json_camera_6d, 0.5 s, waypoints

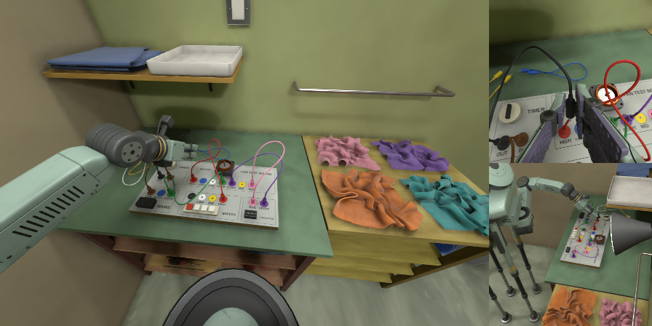R -184 -42 546, 22 -4 98, 96 20 -21, 13. Base. Camera 513, 0 -73 -69
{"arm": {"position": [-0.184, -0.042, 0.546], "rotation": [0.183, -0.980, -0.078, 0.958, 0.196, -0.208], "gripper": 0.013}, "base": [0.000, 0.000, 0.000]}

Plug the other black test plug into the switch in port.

{"arm": {"position": [-0.184, 0.019, 0.536], "rotation": [0.237, -0.969, -0.072, 0.934, 0.247, -0.258], "gripper": 0.011}, "base": [0.000, 0.000, 0.000]}
